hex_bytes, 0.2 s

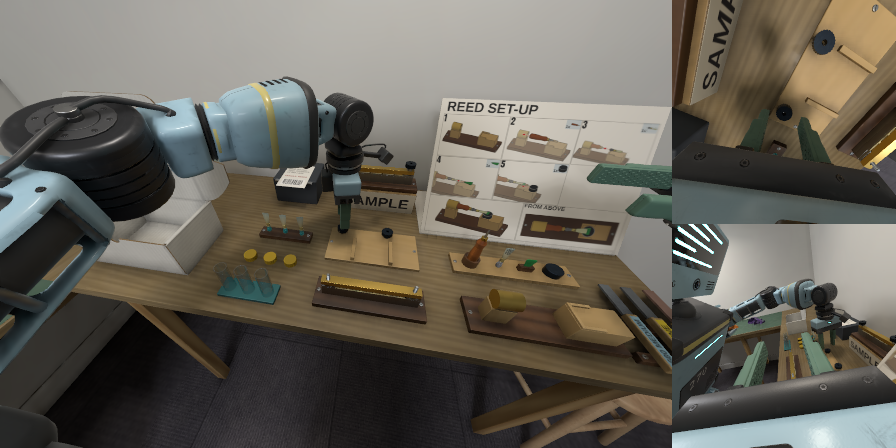R 294 124 192, -98 0 17, 17 -1 98, 48. L 17 326 392, 1 100 0, 9 0 -100, 41. Base. Camera 384, 0 67 75, 100 0 0

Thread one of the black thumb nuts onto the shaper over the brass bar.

8008008008008008008F38028018C0800800800A05800800800
